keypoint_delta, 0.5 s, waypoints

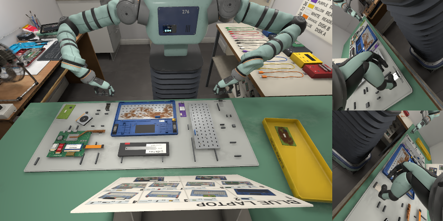R -306 516 578, -15 99 0, 99 15 -2, 13, tips 14 21 91, 14 58 92, 5 36 62. L 274 527 593, 14 99 1, 99 -14 7, 13, tips 14 -21 90, 15 -58 92, 5 -37 62. Base. Camera 581, -1 73 68, 100 1 0

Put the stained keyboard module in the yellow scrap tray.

R499495500497499500506500500t499499500i500501500m500500500 L500495500505499500495500499t500506507i499492508m499499511
